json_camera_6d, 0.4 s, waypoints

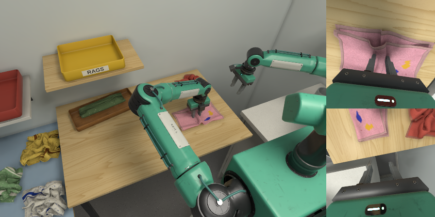R 395 -110 1166, -17 63 76, -38 -75 54, 50. L 183 34 1191, -1 67 75, 93 -27 25, 29. Base. Camera 921, 1 -67 -74
{"right": {"position": [0.395, -0.110, 1.166], "rotation": [-0.909, 0.197, -0.367, -0.381, -0.748, 0.543], "gripper": 0.050}, "left": {"position": [0.183, 0.034, 1.191], "rotation": [-0.365, -0.697, 0.617, 0.931, -0.268, 0.249], "gripper": 0.029}, "base": [0.000, 0.000, 0.000]}

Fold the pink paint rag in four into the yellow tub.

{"right": {"position": [0.395, -0.110, 1.167], "rotation": [-0.910, 0.202, -0.363, -0.381, -0.752, 0.538], "gripper": 0.050}, "left": {"position": [0.183, 0.036, 1.192], "rotation": [-0.351, -0.700, 0.622, 0.936, -0.258, 0.239], "gripper": 0.023}, "base": [0.000, 0.000, 0.000]}
